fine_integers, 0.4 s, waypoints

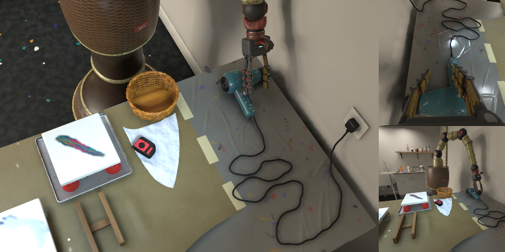R 657 179 80, 53 -28 -80, -27 -95 15, 63. Base. Camera 1131 -662 1370, -34 36 -87, 66 75 5
65681,17857,8003,27661,-3094,8574,6250,0,0,0

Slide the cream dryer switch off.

67114,17229,7114,27683,-3078,8592,6251,-5,9,2
